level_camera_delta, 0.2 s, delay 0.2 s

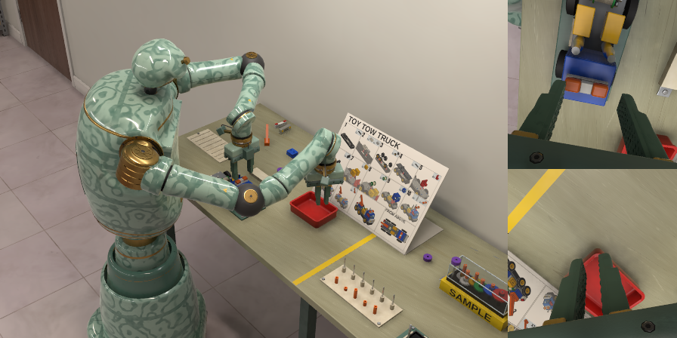R 205 1258 1585, 0 100 -1, -99 0 -16, 14. L -41 1275 1755, 1 100 0, 78 -1 63, 52. Base. Camera 1410, 0 58 81, 100 0 0

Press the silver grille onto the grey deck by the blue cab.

R500500501 L528495582500499500520 B500500500
